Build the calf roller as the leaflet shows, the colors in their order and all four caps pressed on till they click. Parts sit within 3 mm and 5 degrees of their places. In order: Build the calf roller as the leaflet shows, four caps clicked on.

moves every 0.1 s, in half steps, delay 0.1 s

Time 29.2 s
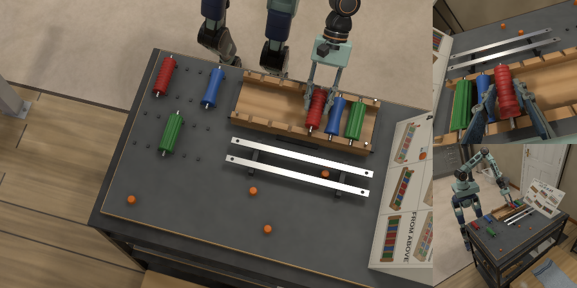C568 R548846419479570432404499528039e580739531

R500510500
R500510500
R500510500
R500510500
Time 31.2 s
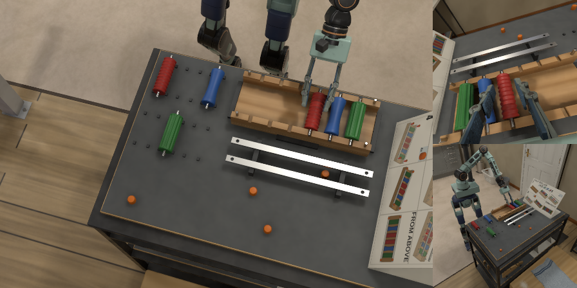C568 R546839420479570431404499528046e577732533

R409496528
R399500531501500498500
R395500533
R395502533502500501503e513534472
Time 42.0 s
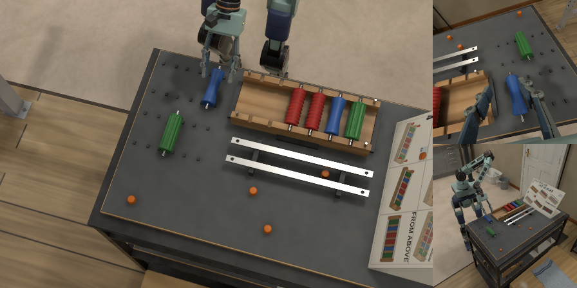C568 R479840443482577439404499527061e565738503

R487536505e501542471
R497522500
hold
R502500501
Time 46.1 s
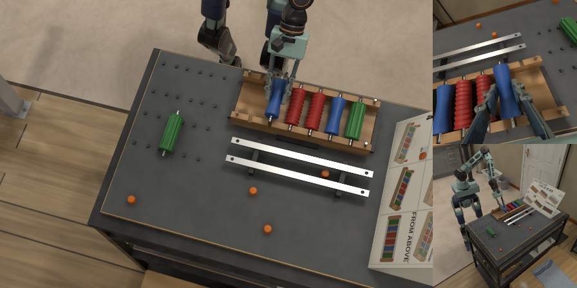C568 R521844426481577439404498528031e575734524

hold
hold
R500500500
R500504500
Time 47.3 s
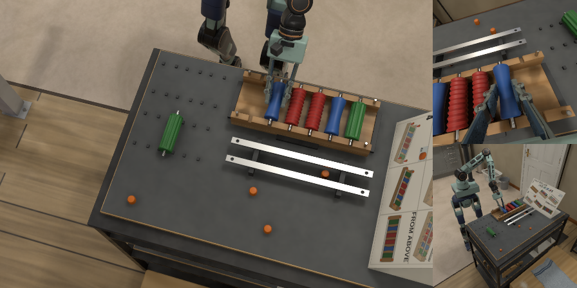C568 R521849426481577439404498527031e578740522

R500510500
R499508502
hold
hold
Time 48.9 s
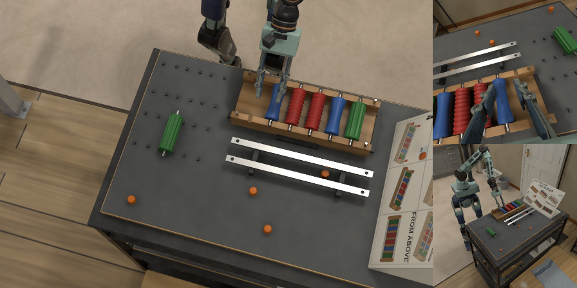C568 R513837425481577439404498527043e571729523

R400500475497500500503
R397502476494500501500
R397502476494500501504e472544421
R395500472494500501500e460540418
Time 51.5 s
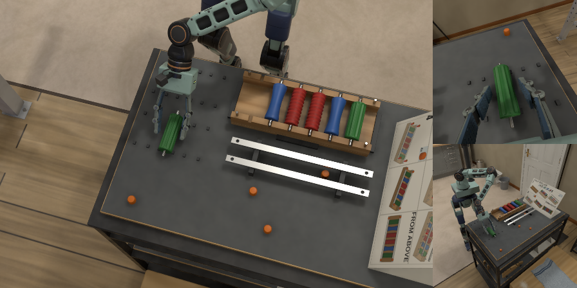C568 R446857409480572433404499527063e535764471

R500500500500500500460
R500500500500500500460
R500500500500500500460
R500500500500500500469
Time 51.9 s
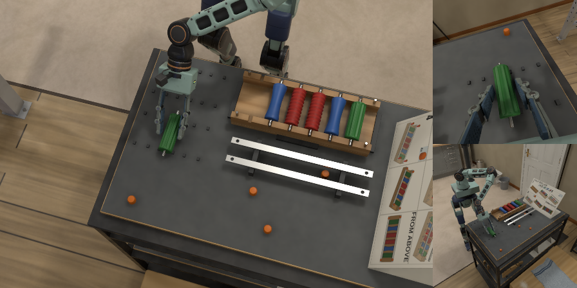C568 R446857409480572433404499527043e535764471

hold
hold
hold
hold
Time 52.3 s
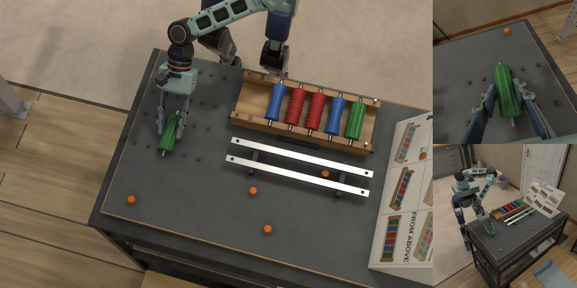C568 R446857409480572433404499527039e535764471

R500484500
R503464500
R514444505e517458517
R531436512e534450529
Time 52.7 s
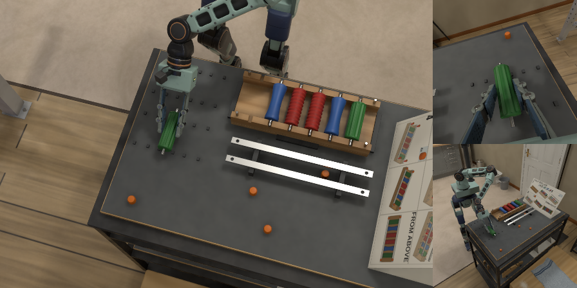C568 R447852409480572433404499527039e536761472

R559448520e554454541
R582466529
R593478534
R597482537
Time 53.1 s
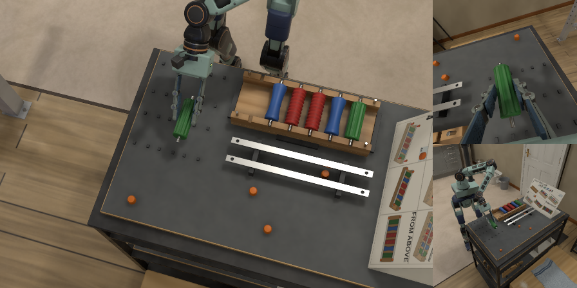C568 R461842414480571433404499528039e547751480

R597482537e572468575
R597484537e570472581
R598484535e562468588
R596482534e553464594
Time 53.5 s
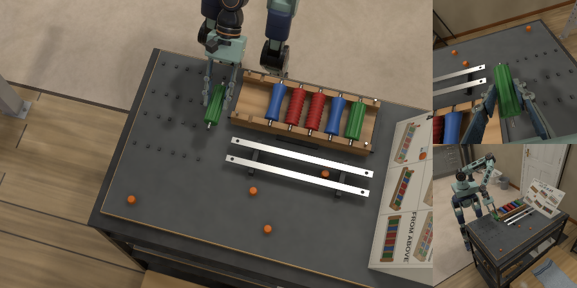C568 R482838422480571433404499528039e563743497

R598484535
R589492534
R569512527
R550532519
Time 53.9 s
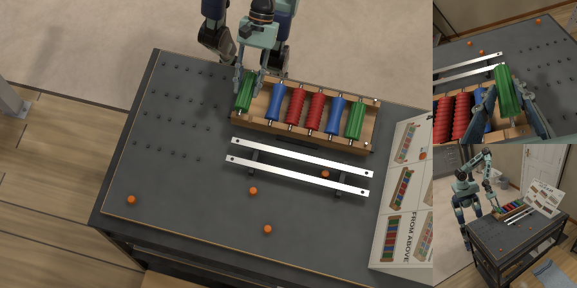C568 R503836429480571433404499528039e574736518

R526542509
R508538503
R500522500
hold
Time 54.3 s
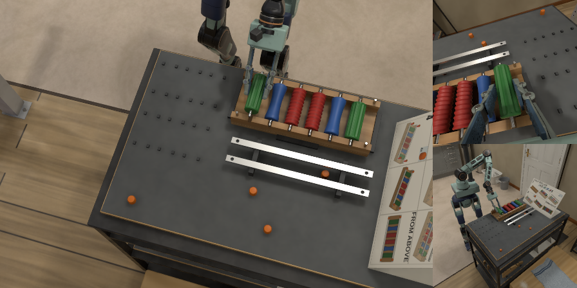C568 R507844431480571433404499528039e579743522

hold
hold
hold
R500502500
R501506498500502500500
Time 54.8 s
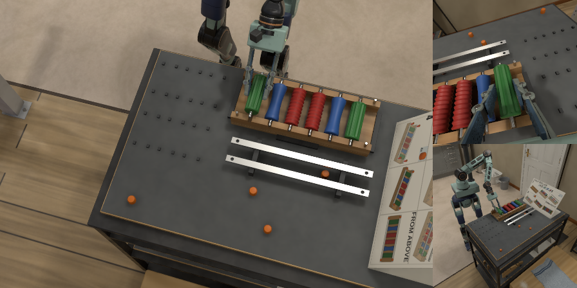C568 R508844431480571433404499527039e580744521

R501510498
R500510500
R502510501
R500510500
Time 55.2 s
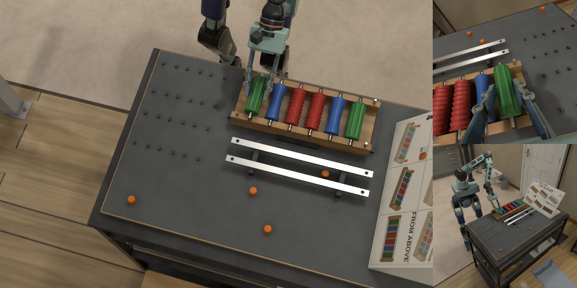C568 R508846431480571433404499528039e580746520

R500510500
R500510500
R500510500
R500510500
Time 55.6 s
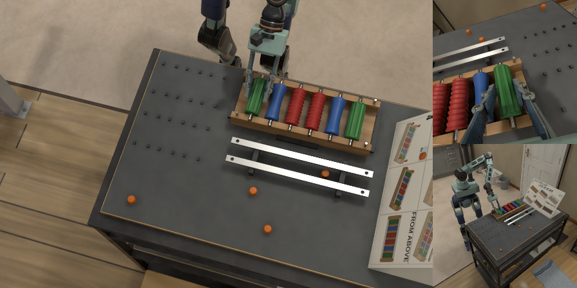C568 R508849431480571433404499528039e581749520

R499508502
hold
hold
R500500500
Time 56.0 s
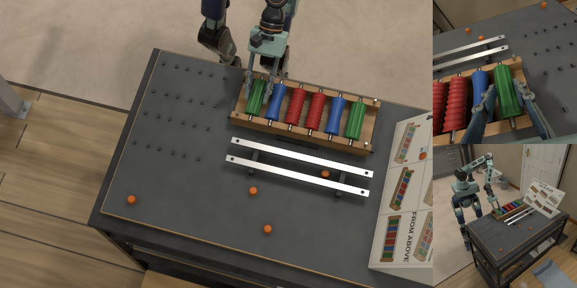C568 R508850431480571433404499528039e582751519

R500500500499500502510
R500500500500500500507
hold
hold
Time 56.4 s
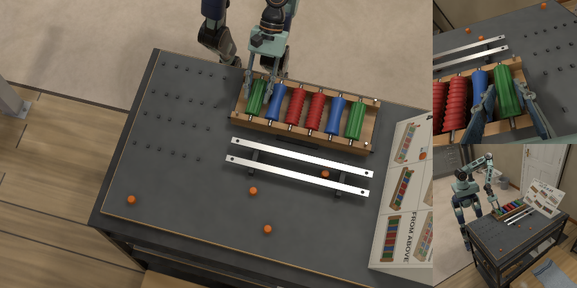C568 R508850431480571433404499528046e582751519

hold
R500490500e505498511
R500472500e498478513
R503452500e484448516
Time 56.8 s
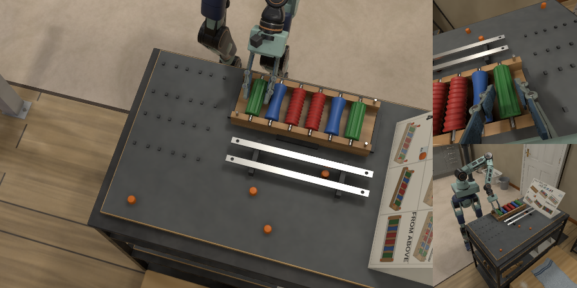C568 R508850431480571433404499528046e582751520

R502436497500496500500e474426519
R504444491500490500500e473440510
R510466483498482499500e482470494
R515486472498474499500
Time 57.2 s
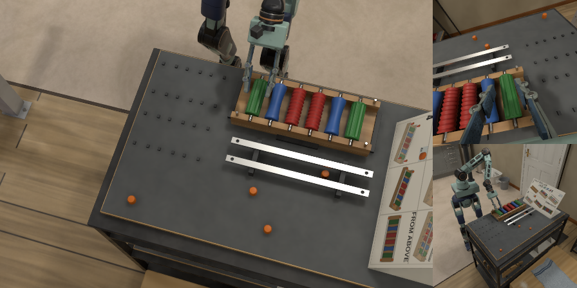C568 R508838430482571432403499525046e577738523

R520494465498468499500
R522498462498464499500
R523498465498464499497
R523498465498464499500e480518449
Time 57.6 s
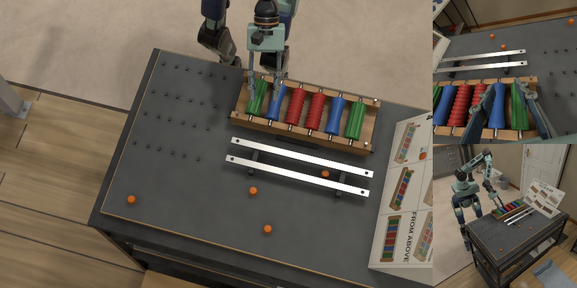C568 R512836423498571430400500502046e574738515

R524498463498462499500
R522498462498462499500
R521498463498464499500
R522498466498464499500e469516451
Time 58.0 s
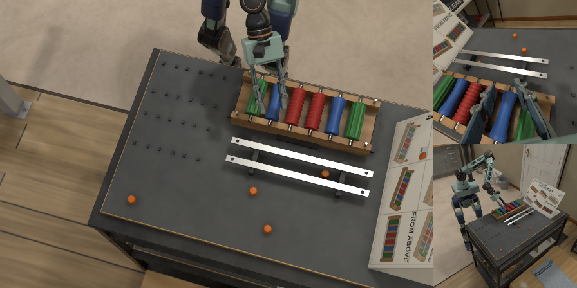C568 R517835415518570431403500474043e568741504

R523498465498464499500e469520451
R521498463498464499500e463518452
R523498465498464499500e462518453
R522498466498462499500e461520455
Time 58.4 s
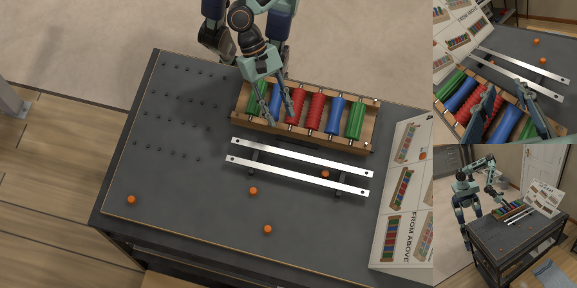C568 R522835407536570439414500449043e561745494

R520498465498462499500e460520457
R521498463498464499500e459522458
R523498465498464499497e459522461
R523498465498464499500e457528460
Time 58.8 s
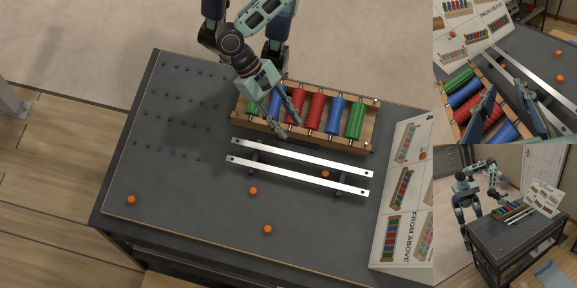C568 R527835400552570451432500427043e552749484

R520496465498464499500e456532461
R520498465498464499500
R520500465498466499500
R516508470498472499500
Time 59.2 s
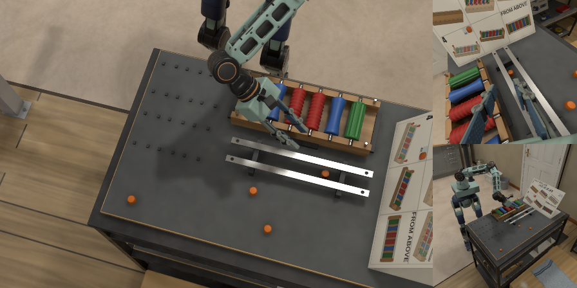C568 R532835392564570468455500410040e542756476

R512524476498478499500
R508534486498486499500
R503540495e491530491
R501530498e502522497
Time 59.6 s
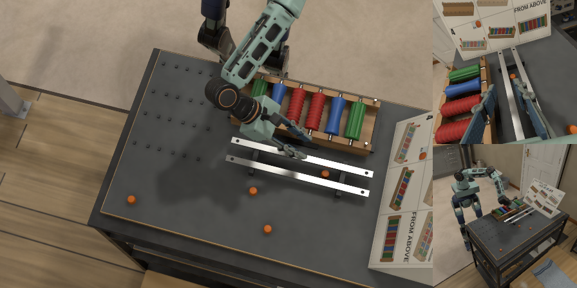C568 R535840387569569480472500404040e533763470

hold
hold
hold
R500502500
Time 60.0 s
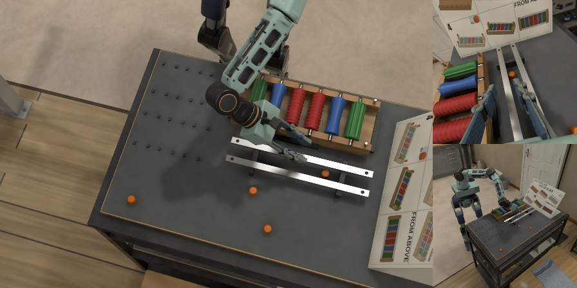C568 R535844387569569480472500404040e533766470

R498518499
R496536499
R496544499497498500500
R496542499
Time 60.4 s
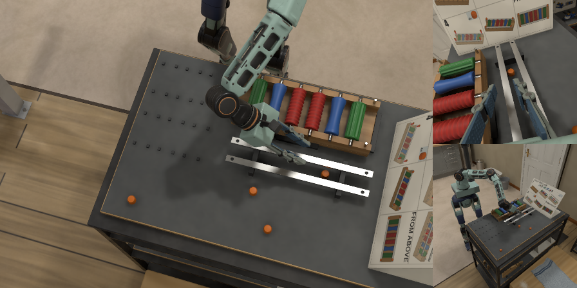C568 R534849387569569480472499404040e533768469

R498526499
hold
hold
R499500502502502501468
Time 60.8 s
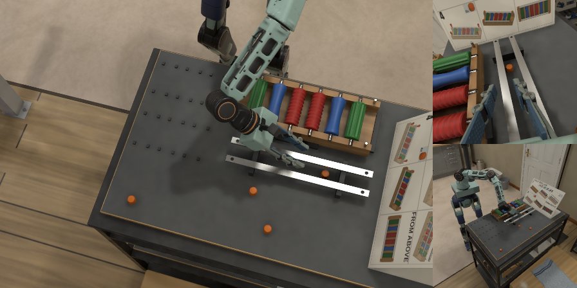C568 R534853387570569479473498404040e531771468

Re506504502
R500500500500500500500
hold
hold
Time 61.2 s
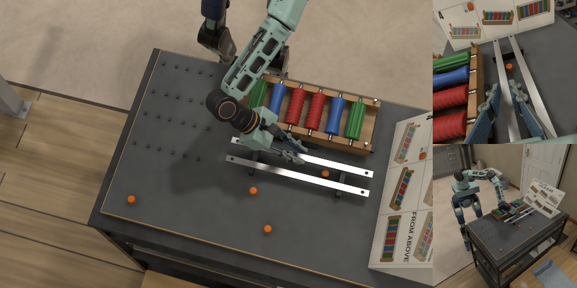C568 R534853387569569479473499404018e532772468

hold
hold
hold
R500484500
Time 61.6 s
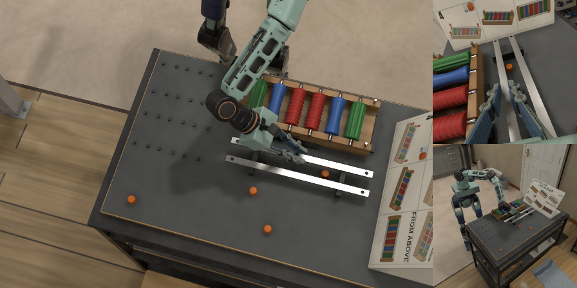C568 R534853387569569479473499404017e532772468

R500466503
R502450514
R505444531e532462518
R510454559
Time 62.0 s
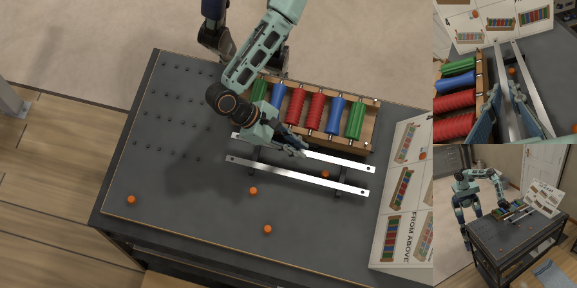C568 R534846389569569479472499404017e533767469

R517468583
R520474596e559454542
R519476597e556460545
R518476599e551460546
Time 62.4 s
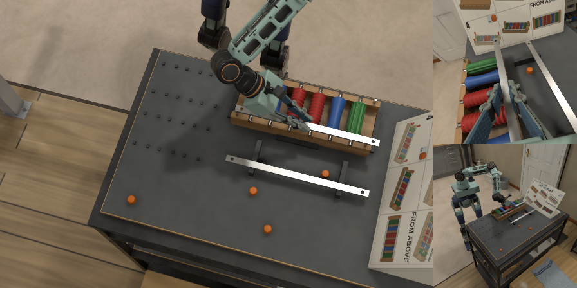C568 R537838407569569478471498404017e546757477

R519476597e544462546
R518480596e541464546
R518488589e534470542
R512508570e525488527
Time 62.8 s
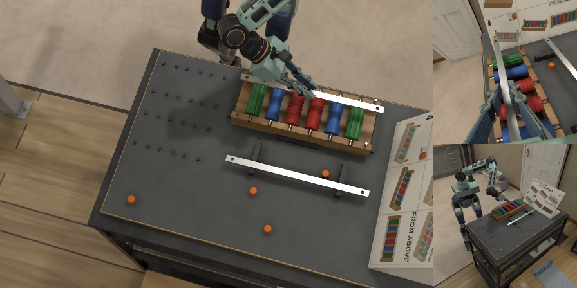C568 R541833427569569478471498404017e557748488

R508530547e516512509
R504540522
R503536507
R499522502
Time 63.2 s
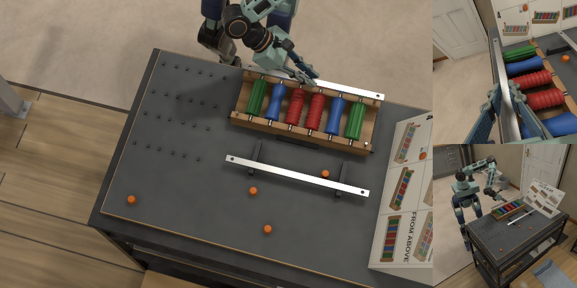C568 R543839436569569479472498404017e561748491

hold
hold
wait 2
R498502499
R498504499
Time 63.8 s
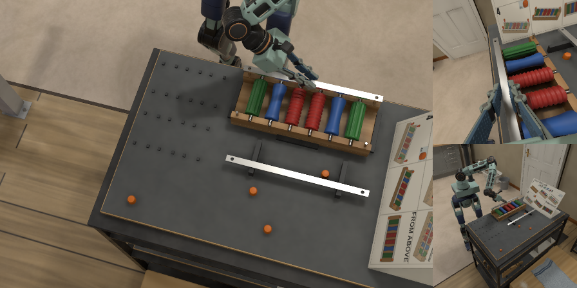C568 R543841436569569479472499404017e560750490

R498508499
R500510500
R500510500
R500512500
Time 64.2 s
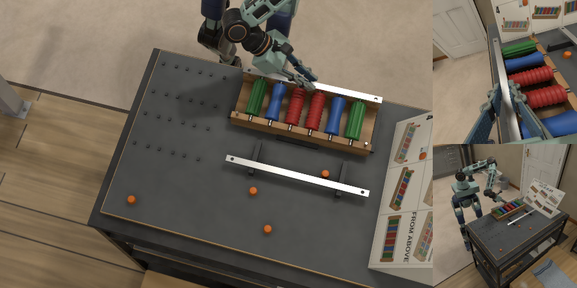C568 R543843436569569479472499404017e560751490

R500512500
R497510500
R497510500
R500510500e506512499
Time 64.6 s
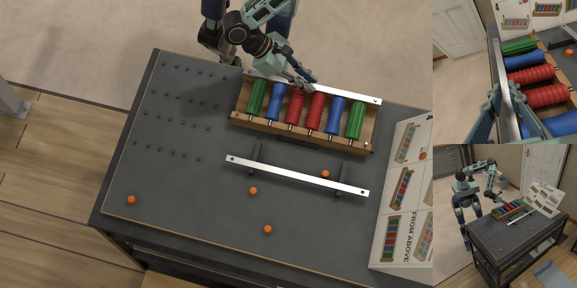C568 R543845436569569479472499404017e560752489

R500510500
R500508500
R500504500500502500500
hold
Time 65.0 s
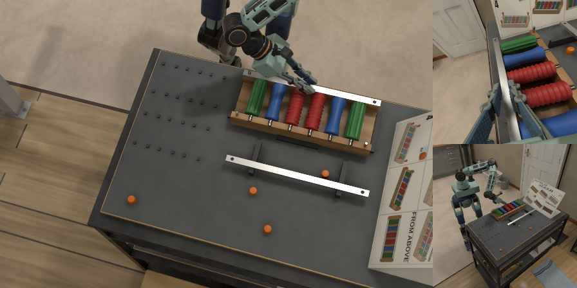C568 R543848436569569479473499404017e560754488

hold
R500502500500500500510
R500502500500500500509
hold
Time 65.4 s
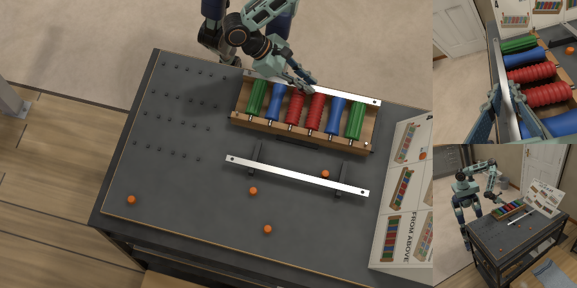C568 R543848436569569479472498404020e560754488

hold
R500490500
R500474500
R500456497e504472515
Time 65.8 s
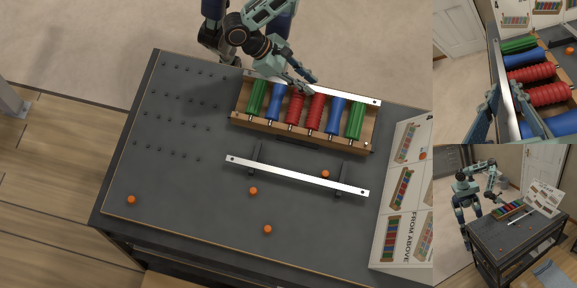C568 R543846436569569479472498404026e560754488

R499438492e502464518
R494440474500500500503e493470507
R489462446e480490486
R484486420e466510466
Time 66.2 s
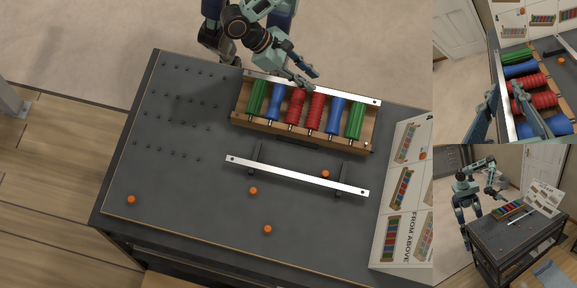C568 R542834432569569478472498404029e560747491

R481498403e456524454
R480502397500500500504e450528452
R478502393e444532451
R478502396e442534454
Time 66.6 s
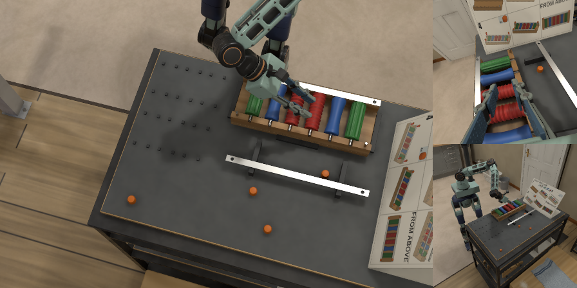C568 R538834411569570480473499404033e550751482

R478502396498502499503e436538455
R478504393498502499505e430540457
R478502393e423544460
R481510406e423544467
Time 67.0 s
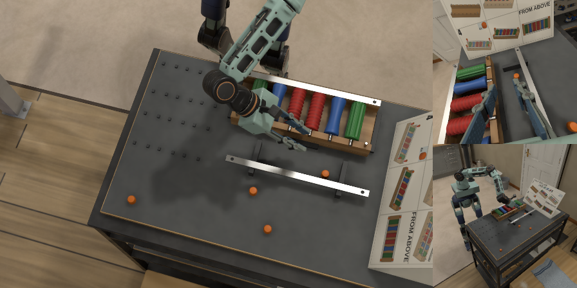C568 R533834388569570481474500404038e535760472

R483528424e430550475
R488538447e447548482
R496540475e477532494
R500530493e498518499
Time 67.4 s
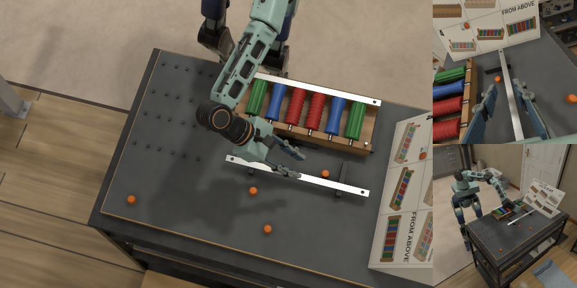C568 R530841374569570481474500404038e519771465

R501514498
hold
hold
hold
R500520500
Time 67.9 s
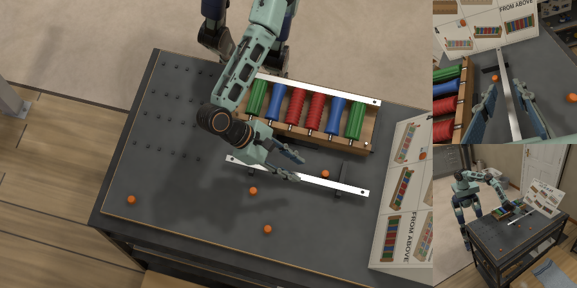C568 R530843374569569480473499404038e518773465

R500540500
R500550500
R500542500
R500526500
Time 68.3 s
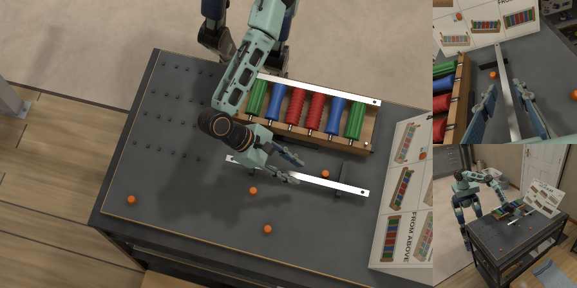C568 R530850374569569480473499404038e517777464

R498508499498502499500
hold
R500498500500500500470
hold
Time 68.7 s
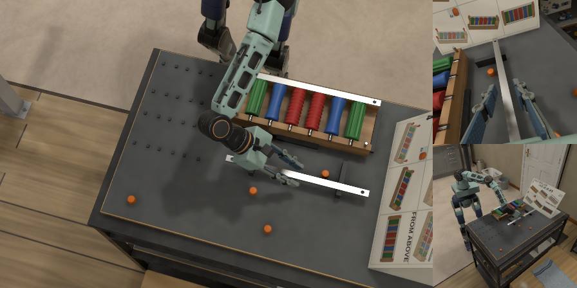C568 R530854374570569479472499404038e517779464

hold
hold
hold
hold
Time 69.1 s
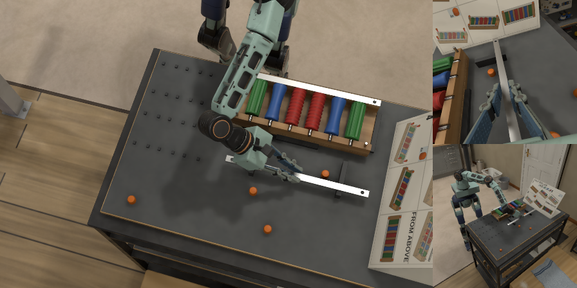C568 R530854374570569479472499404018e517779464

hold
hold
R500484500
R500466503e514478505
